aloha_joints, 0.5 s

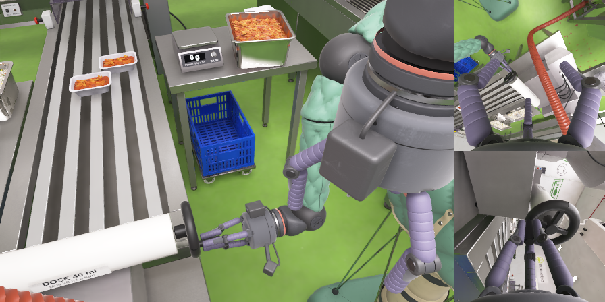R joints -1 57 55 62 -6 -83 30, 661 -23 996, 99 12 0, -8 65 76, 16. L joints -8 16 4 82 -20 81 12, 529 220 1385, 0 0 -100, 0 100 0, 102. Torso joints 408. Camera 667 369 1641, -10 -71 -69, -99 17 -3
[-0.147, 0.285, 0.074, 1.424, -0.350, 1.421, 0.210, 1.00, -0.023, 0.999, 0.960, 1.089, -0.097, -1.442, 0.522, 0.16, 0.408]

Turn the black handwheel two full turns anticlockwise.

[-0.148, 0.277, 0.075, 1.431, -0.350, 1.419, 0.211, 1.00, 0.065, 0.773, 0.982, 1.248, -0.175, -1.400, 0.548, 0.08, 0.408]
